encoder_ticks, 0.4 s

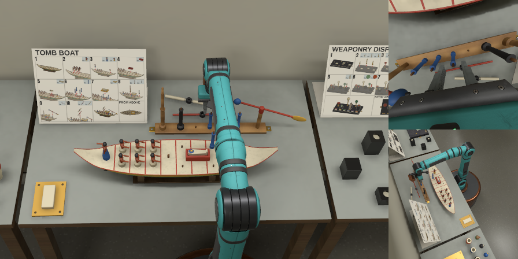R joints 8 -5 103 0 82 2, 598 -77 122, 0 0 -100, 18 98 0, 38. Camera -588 331 1696, 57 -17 -81, -22 -97 5
2141,1989,3219,2048,2982,2074,38

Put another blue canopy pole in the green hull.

2140,1992,3266,2048,2932,2075,38
